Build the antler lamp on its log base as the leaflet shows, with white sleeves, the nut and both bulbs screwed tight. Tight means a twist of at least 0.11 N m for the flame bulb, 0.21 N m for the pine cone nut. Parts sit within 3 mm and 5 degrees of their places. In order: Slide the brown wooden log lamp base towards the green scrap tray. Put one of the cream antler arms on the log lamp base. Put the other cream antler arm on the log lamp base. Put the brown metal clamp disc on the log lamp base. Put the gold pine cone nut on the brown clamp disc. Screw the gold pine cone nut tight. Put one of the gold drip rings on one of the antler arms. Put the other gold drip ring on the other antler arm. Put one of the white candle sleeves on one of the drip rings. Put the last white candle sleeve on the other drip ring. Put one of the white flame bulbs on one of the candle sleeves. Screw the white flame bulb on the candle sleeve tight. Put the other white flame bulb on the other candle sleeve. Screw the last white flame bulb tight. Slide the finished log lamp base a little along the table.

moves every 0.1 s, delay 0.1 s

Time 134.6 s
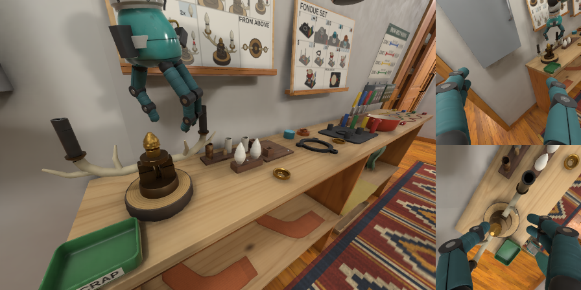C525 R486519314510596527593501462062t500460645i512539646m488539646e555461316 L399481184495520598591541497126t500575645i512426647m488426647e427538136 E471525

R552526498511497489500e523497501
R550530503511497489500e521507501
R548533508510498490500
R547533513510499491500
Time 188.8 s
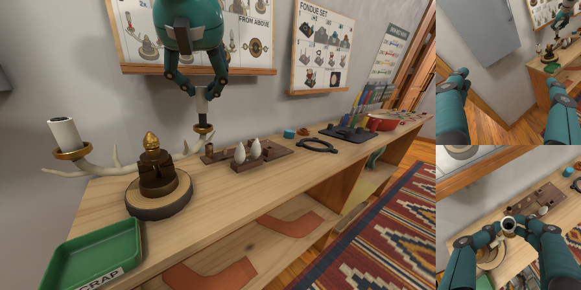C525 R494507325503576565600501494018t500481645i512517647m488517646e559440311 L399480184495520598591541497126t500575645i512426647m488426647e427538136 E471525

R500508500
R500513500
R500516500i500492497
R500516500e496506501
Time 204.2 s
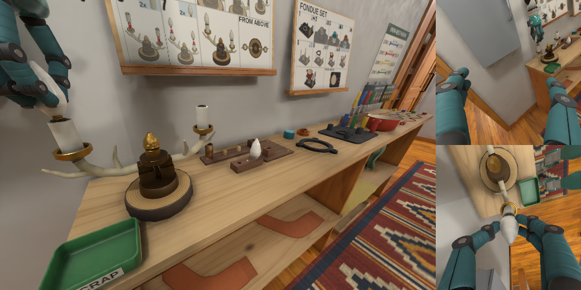C525 R446506300500600500507500400023t500479645i512519646m488520646e517427288 L399480184495520598591541497126t500575645i512426647m488426647e427538136 E471525

R500502499500556500500
R500502499500555500500
R499502499499555499500
R499502499499555499500
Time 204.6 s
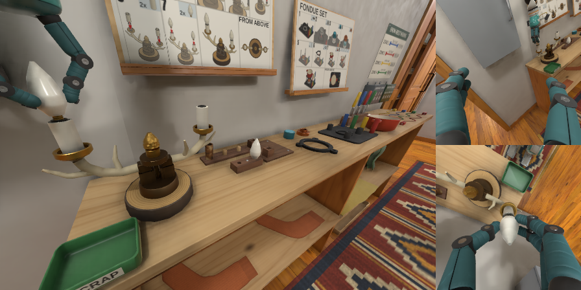C525 R446506300500600500431500428023t500479645i512519646m488520646e515423282 L399480184495520598591541497126t500575645i512426647m488426647e427538136 E471525

R499502498500556500500
R499502498500552500500
R499502499500532500500
hold
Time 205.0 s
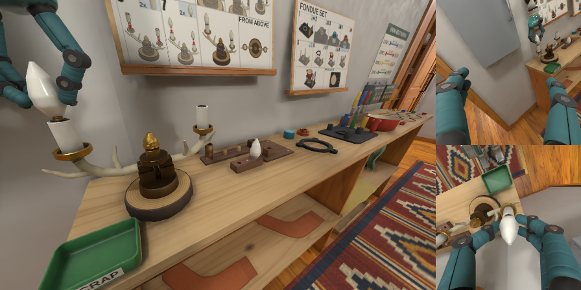C525 R446506300500600500400500490023t500479645i512519646m488520646e513421278 L399481184495520598591541497126t500575645i512426647m488426647e427538136 E471525

hold
hold
R500500500500500500500
hold
hold
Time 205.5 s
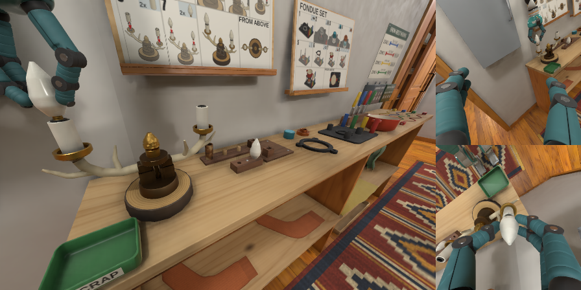C525 R446506300500600500400500501023t500479645i512519646m488520646e512420277 L399480184495520598591541497126t500575645i512426647m488426647e427538136 E471525

hold
R500500500500500500500
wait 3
R499501500500499500500t500508497i500494498m500494498
R499502499499498500500t500502499i500498499m500498499
R499502499499495500500t500499500i500501500m500501500
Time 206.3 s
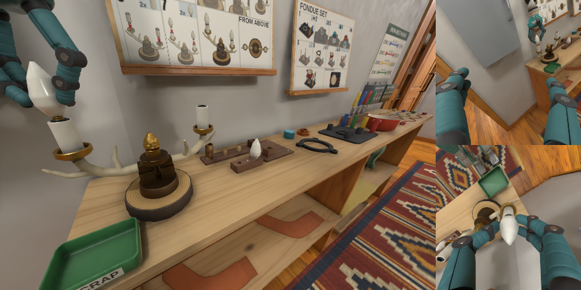C525 R446506300500600500400500499024t500478645i512519646m488520646e512420277 L399480184495520598591541497126t500575645i512426647m488426647e427538136 E471525

R500502499500491500500t500498500i500502500m500503500
R500501499500487500500t500497500i500504500m500504500
R500500499500481500500t500496500i500505500m500505500
R500499500500467500500m500504500
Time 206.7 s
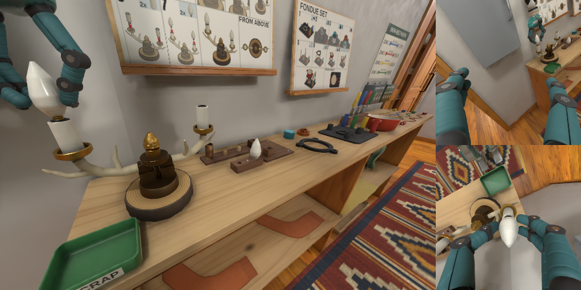C525 R446507299500600500401500484030t500476645i512522646m488523646e513421278 L399481184495520598591541497126t500575645i512426647m488426647e427538136 E471525

R500499500500454500500
R500500501500449500500t500499500i500502500
R500500501500448501500
R500500500500447501500
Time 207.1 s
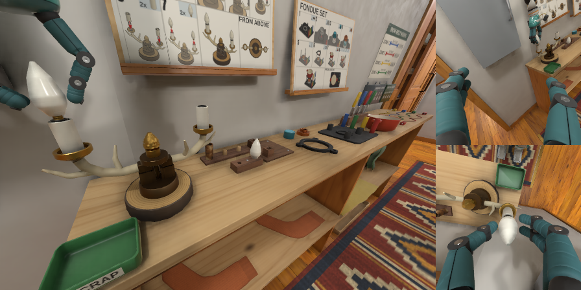C525 R446506299500600500432500426036t500473645i512526646m488526646e515423283 L399480184495520598591541497126t500575645i512426647m488426647e427538136 E471525

R500500500500447501500
R500500500501447500500
R499500500501447500500
R499501500500447500500
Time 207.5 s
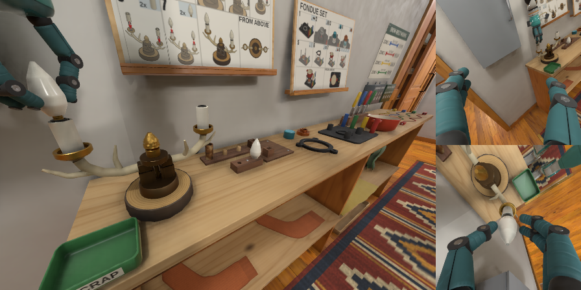C525 R446506299500600500515500401036t500473645i512526646m488526646e518428290 L399480184495520598591541497126t500575645i512426647m488426647e427538136 E471525

R499501500500447500500e503508507
R500500500500448501500
R500500500500447501500
R500500500500447500500
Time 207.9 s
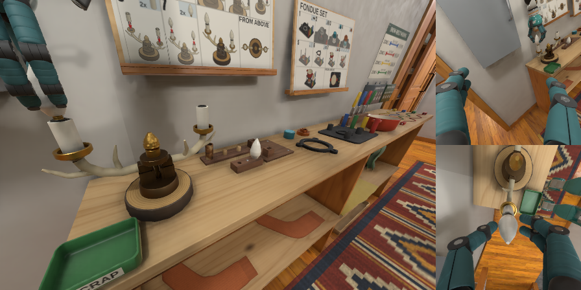C525 R446506299500600500575500433036t500473645i512526646m488526646e519431292 L399480184495520598591541497126t500575645i512426647m488426647e427538136 E471525

R499500500500447500500
R500500500500447500500
R500501499501447500500e502507505
R500500499501446501500
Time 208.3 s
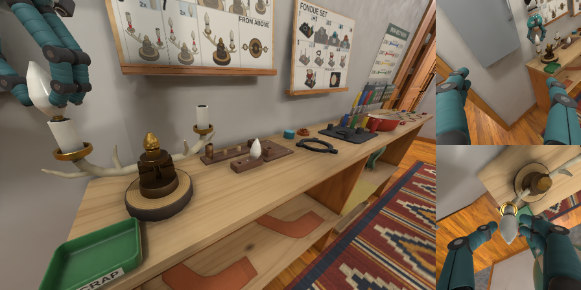C525 R446506299500600500600500506036t500473645i512526646m488526646e520436296 L399480184495520598591541497126t500575645i512426647m488426647e427538136 E471525

R501500499500447500500
R501500500500448500500
R500500500500447500500e501507503
R500500500500447501500
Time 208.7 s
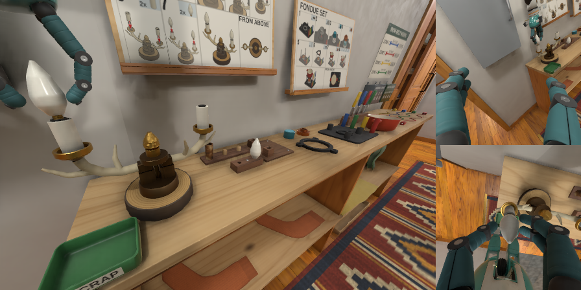C525 R446506299500600500565500576036t500473645i512526646m488526646e520439298 L399480184495520598591541497126t500575645i512426647m488426647e427538136 E471525

R500500500500447501500
R501501500500448500500
R501500500500448500500
R501500500500447500500e500505502
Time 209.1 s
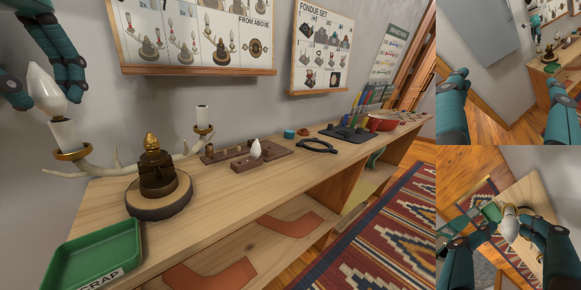C525 R446506299500600500483500598036t500473645i512526646m488526646e521444300 L399481184495520598591541497126t500575645i512426647m488426647e427538136 E471525

R501500501500446500500
R500500501500447500500
R500501501500448500500
R500500500500447501500
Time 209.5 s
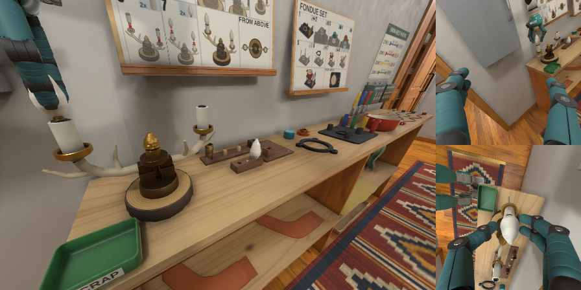C525 R446507299500600500424500565036t500473645i512526646m488526646e521446301 L399481184495520598591541497126t500575645i512426647m488426647e427538136 E471525

R500500500500450501500
R500500500500468500500
hold
R500500500
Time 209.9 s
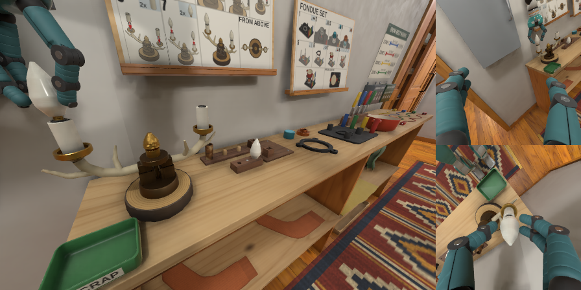C525 R446507299500600500401500512036t500473645i512526646m488526646e521449302 L399481184495520598591541497126t500575645i512426647m488426647e427538136 E471525

hold
Rt500504500i500497500m500496500
R501500501500501500500t500505500i500496500
R501500501500503500500t500505500m500496500
R500500501500507500500t500505500i500496500m500496500
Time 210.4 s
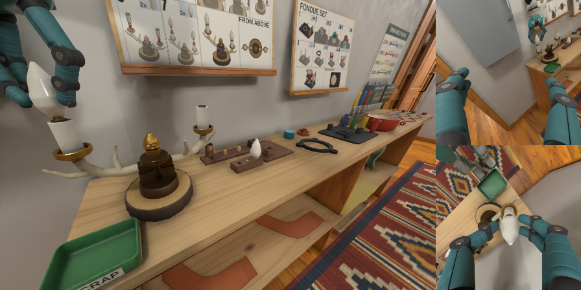C525 R447507299500600500401500513030t500477645i512524646m488523646e521449302 L399481184495520598591541497126t500575645i512426647m488426647e427538136 E471525

R500500500500514500500t500505500i500496500m500496500
R500500499500530500500t500502500i500501500m500501500e500493498
R500500499500545500500t500504498i500498499m500497499
R500500500500551500500t500508497i500494498m500493498
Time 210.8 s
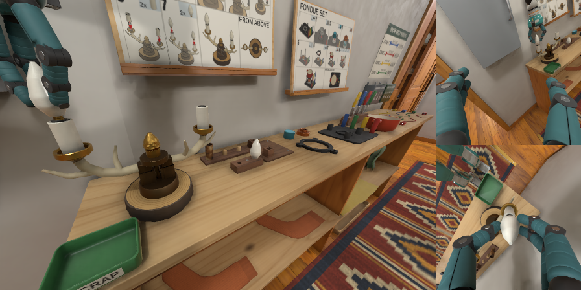C525 R447507299500600500411500545026t500479646i512523646m488523647e521448302 L399481184495520598591541497126t500575645i512426647m488426647e427538136 E471525

R499500500500553500500t500511496i500491498m500490497
R499500500500553499500i500491498
R500500500500553499500t500512496
R500500500500554500500e500490496
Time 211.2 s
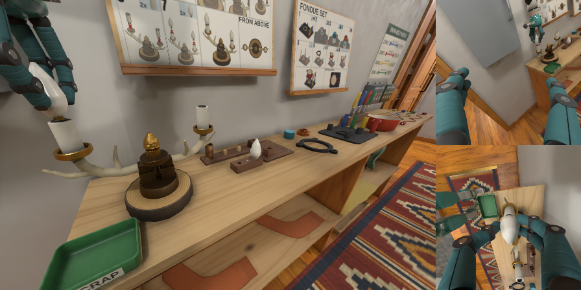C525 R446507299500600500468500595024t500480645i512521646m488521646e521445301 L399481184495520598591541497126t500575645i512426647m488426647e427538136 E471525

R500500501500554500500
R500500501500554500500
R500500501500553500500
R501500501500553500500
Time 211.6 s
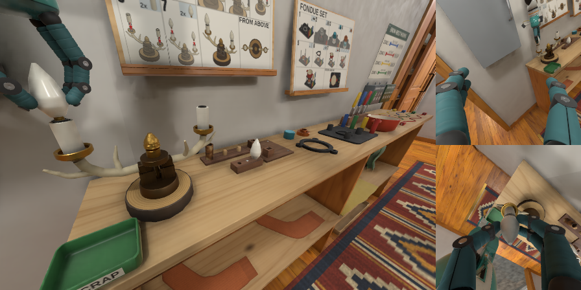C525 R446507299500600500546500589023t500480645i512521646m488521646e521442299 L399481184495520598591541497126t500575645i512426647m488426647e427538136 E471525

R501500501499554499500e498490495
R501500501499553499500
R501500501500553499500
R501500500500553500500
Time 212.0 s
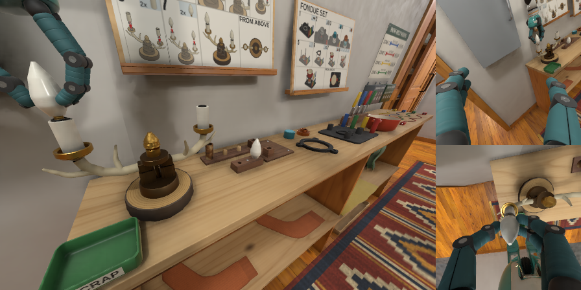C525 R446507299500600500596500529023t500480645i512521646m488520646e520438297 L399480184495520598591541497126t500575645i512426647m488426647e427538136 E471525

R501500500500553500500
R502500500500553499500
R502500500499554499500e497489491
R502501500499553499500
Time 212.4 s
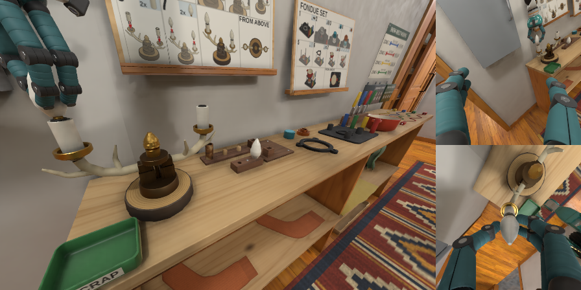C525 R446507300500600500588500452023t500480645i512521646m488520646e520434295 L399480184495520598591541497126t500575645i512426647m488426647e427538136 E471525

R502501499500553499500
R502501499500553499500
R502501499499553499500
R502501498499553500500
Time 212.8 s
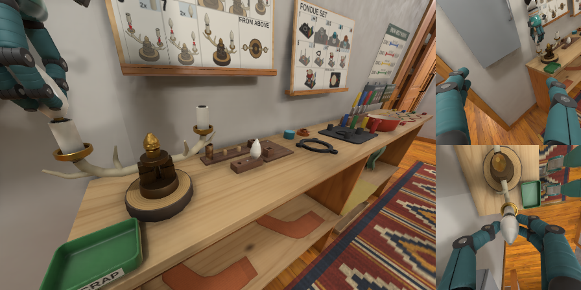C525 R446507300500600500518500402023t500480645i512521646m488520646e518429290 L399481184495520598591541497126t500575645i512426647m488426647e427538136 E471525

R501501498500553499500
R501501498500553499500
R501501498499553500500e494489487
R501501498499553500500
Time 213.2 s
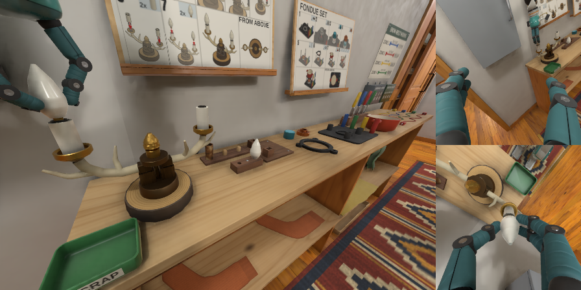C525 R446507300500600500450500413023t500480645i512521646m488520646e517426287 L399481184495520598591541497126t500575645i512426647m488426647e427538136 E471525

R500501497499553499500
R500501497500553499500
R500501497500550500500
R500501498500531500500
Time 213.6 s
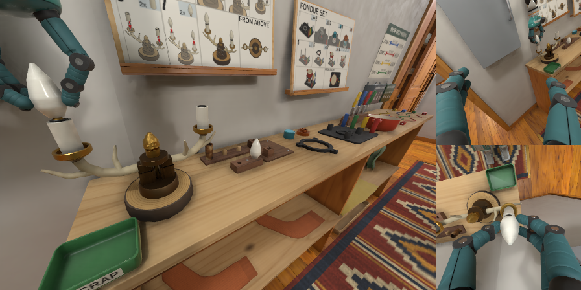C525 R447507300500600500403500474023t500480645i512521646m488521646e514422281 L399480184495520598591541497126t500575645i512426647m488426647e427538136 E471525

hold
hold
R499501499500500500500
hold
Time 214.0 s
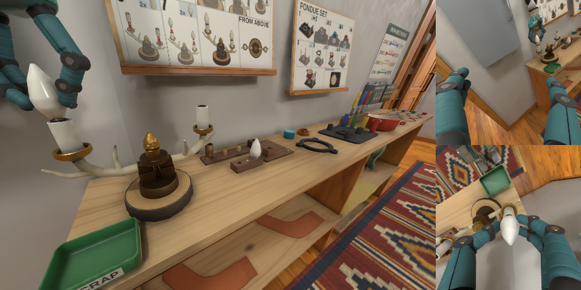C525 R447507300500600500400500493023t500480645i512521646m488521646e513421279 L399481184495520598591541497126t500575645i512426647m488426647e427538136 E471525

hold
R499501498500498500500t500509497i500494499m500494499
R499501498500497500500t500503499i500498499m500498499
R499501499499495500500t500499500i500501500m500501500
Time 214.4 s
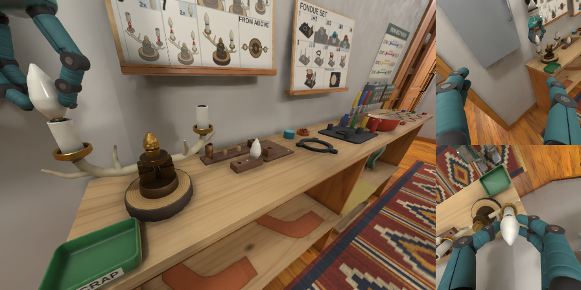C525 R447507300500600500400500492024t500480645i512521646m488521646e513421278 L399480184495520598591541497126t500575645i512426647m488426647e427538136 E471525

R499501499499491500500t500498500i500502500m500502500
R499500498500486500500t500497500i500503500m500503500
R499499498500480501500t500496500i500504500m500504500
R500499499500467501500i500503500m500503500
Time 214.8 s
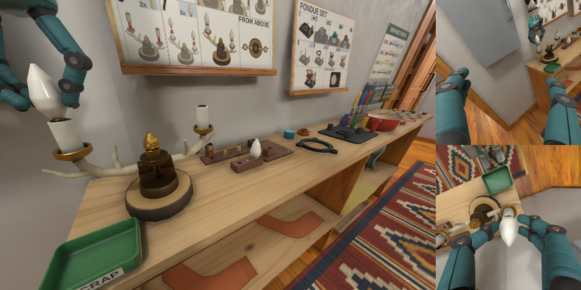C525 R446507299500600500404500472031t500476646i512524646m488524646e514422280 L399481184495520598591541497126t500575645i512426647m488426647e427538136 E471525

R500499500500455500500m500501500
R500499501501449500500t500498500
R499500501500448501500m500501500
R499500501500448501500
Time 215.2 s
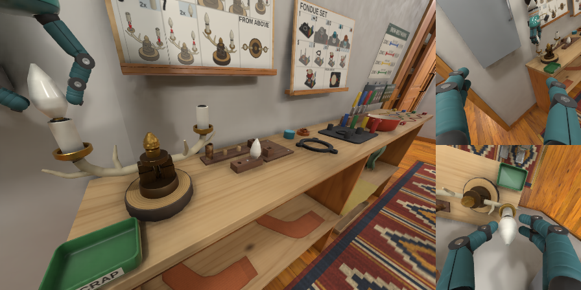C525 R446507299500600500439500421035t500473646i512525646m488525646e516424284 L399481184495520598591541497126t500575645i512426647m488426647e427538136 E471525

R499500501500448500500
R500500500501448500500
R500500500500448500500i500501500
R500500500500448500500e502507507
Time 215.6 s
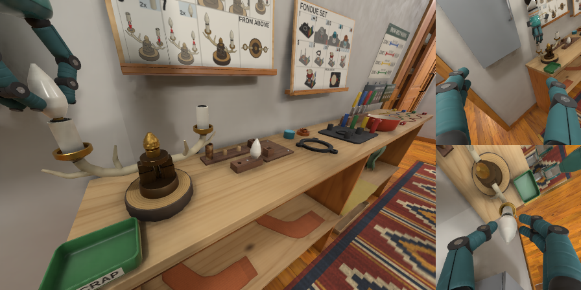C525 R446507299500600500521500402036t500473646i512526646m488526646e518430291 L399481184495520598591541497126t500575645i512426647m488426647e427538136 E471525

R500501500500448501500
R499500499500447501500
R499500500500448500500
R500500500500448500500
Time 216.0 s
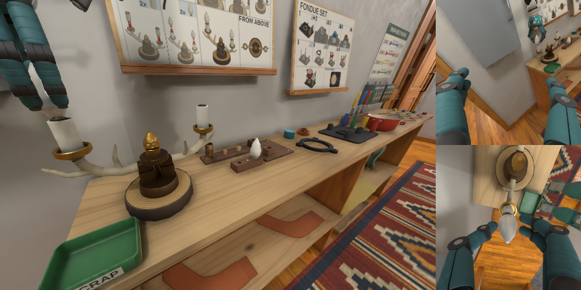C525 R446507299500600500584500446036t500473646i512526646m488526646e519433294 L399480184495520598591541497126t500575645i512426647m488426647e427538136 E471525

R500500499500448500500
R500500499500447501500
R500501499500448501500e502506504
R500500500500448501500
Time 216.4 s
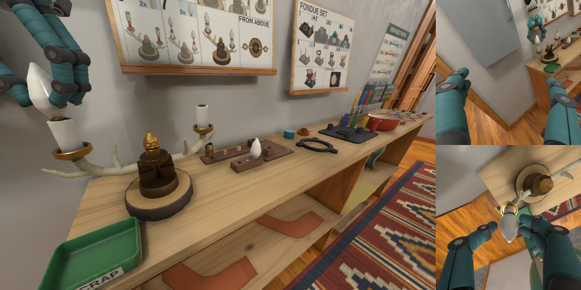C525 R446507299500600499598500520036t500473646i512526646m488526646e520437297 L399480184495520598591541497126t500575645i512426647m488426647e427538136 E471525

R500499500501448500500
R501501500500448500500
R500501499500447500500
R500500500500448501500
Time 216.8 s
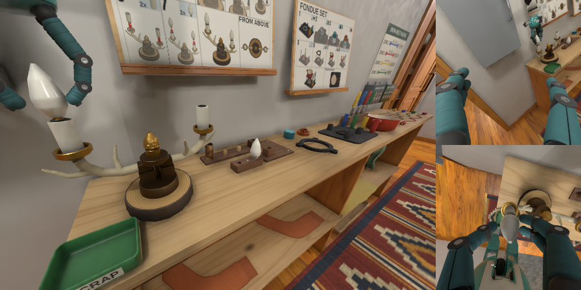C525 R446507299500600500563500577036t500473646i512526646m488526646e520440298 L399480184495520598591541496126t500575645i512426647m488426647e427538136 E471525

R501500500500448501500
R501500500500448500500e501505503
R501500500500447500500
R500500500500448500500
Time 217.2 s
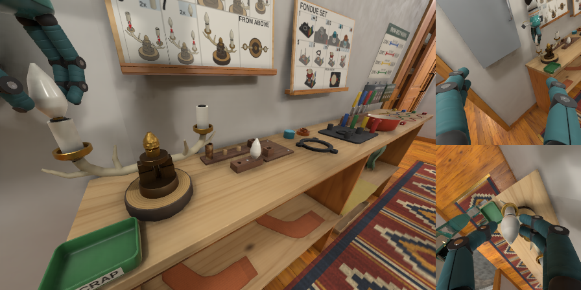C525 R446507299500600500490500600036t500473646i512526646m488526646e521443300 L399480184495520598591541497126t500575645i512426647m488426647e427538136 E471525

R501500501500448501500
R501500500500447501500
R501500501501448500500
R500500501501448500500e499503500
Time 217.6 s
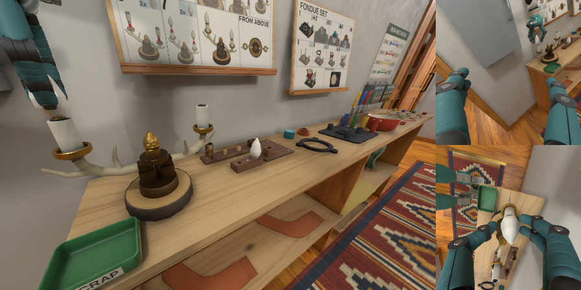C525 R446506299500600500423500564036t500473646i512526646m488526646e521446302 L399480184495520598591541497126t500575645i512426647m488426647e427537136 E471525

R500500500500451500500
R500500500500469500500
hold
hold
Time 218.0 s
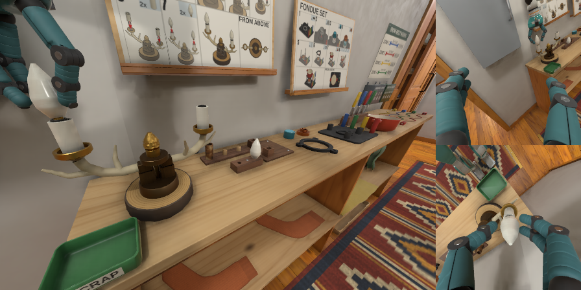C525 R446507299500600500401500513036t500473646i512526646m488526646e521448302 L399480184495520598591541497126t500575645i512426647m488426647e427538136 E471525

R500500500500500500500
hold
R500500500t500504500i500496500m500496500
R500500501500501500500t500505500
R500500501500503500500t500505500i500496500m500496500
R500500501500507500500t500505500i500496500m500496500
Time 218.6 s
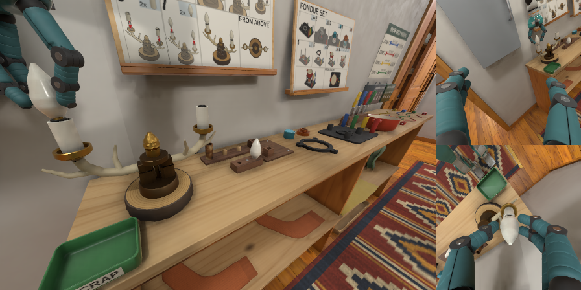C525 R446507299500600500401500513030t500476646i512523646m488523646e521448302 L399480184495520598591541497126t500575645i512426647m488426647e427538136 E471525

R500500500500514500500t500505500i500496500m500495500
R500500500500530500500t500501500i500499500m500501500
R500500500500546500500t500507498i500496499m500496499
R500500500500553500500t500513495i500491497m500490497
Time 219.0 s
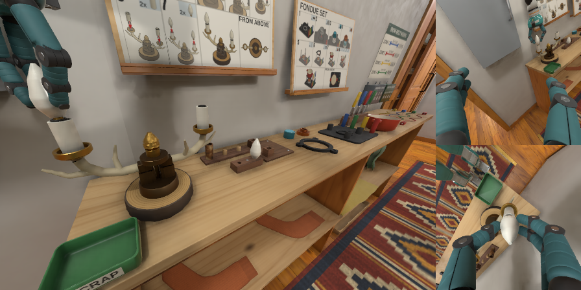C525 R446507299500600500411500545026t500479646i512521647m488522647e521448302 L399480184495520598591541497126t500575645i512426647m488426647e427538136 E471525

R499500499500554500500t500519492i500486495m500486495e499491496
R499500500500554500500
R499499500500554500500t500518493i500486496m500487496
R499499500499554500500
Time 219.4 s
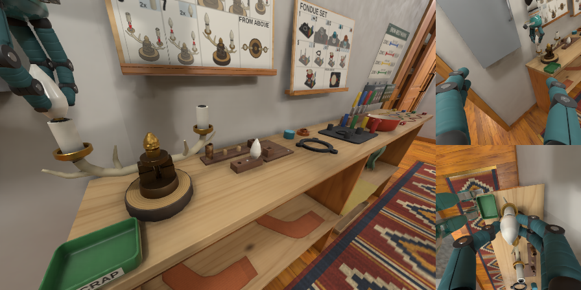C525 R446507299500600500480500598022t500481645i512520646m488520646e521444300 L399481184495520598591541497126t500575645i512426647m488426647e427538136 E471525

R499499500499554500500
R500499500500554500500
R500499500500554499500e499489495
R500500501500554499500
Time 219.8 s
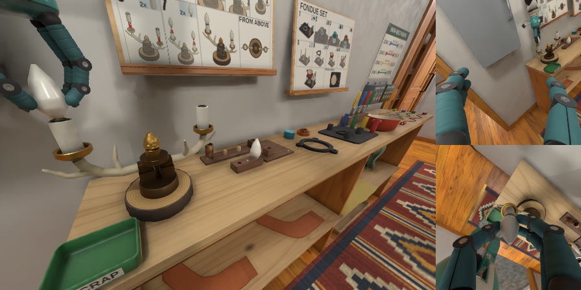C525 R446507299500600500557500582022t500480645i512520646m488520646e520441299 L399480184495520598591541497126t500575645i512426647m488426647e427538136 E471525

R500500500500554500500
R500499500500554500500
R500500500499553500500
R501500500499554500500e499490494
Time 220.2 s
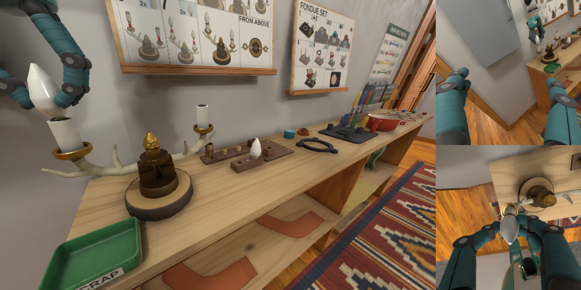C525 R446507299500600500597500526022t500480645i512520646m488520646e520438297 L399480184495520598591541497126t500575645i512426647m488426647e427538136 E471525

R501500500500554500500
R501500500500553499500
R501500500499554499500
R501500499500555499500
